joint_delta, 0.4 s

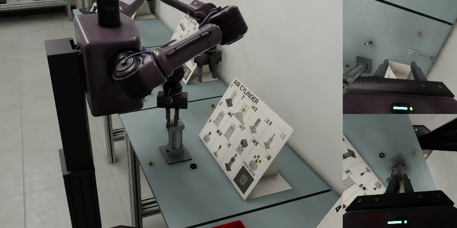R joints 119 9 -116 135 -56 6 -35, 258 -25 170, 0 0 -100, -91 40 0, 18. L joints 116 38 -119 102 -73 17 72, 489 187 223, 0 0 -100, 98 17 0, 62. Torso joints 825. Base. Camera -151 -1211 966, 28 81 -52, 95 -32 0

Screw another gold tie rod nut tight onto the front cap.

R494494495496502493500483 L500500500501500500500500 B500500500
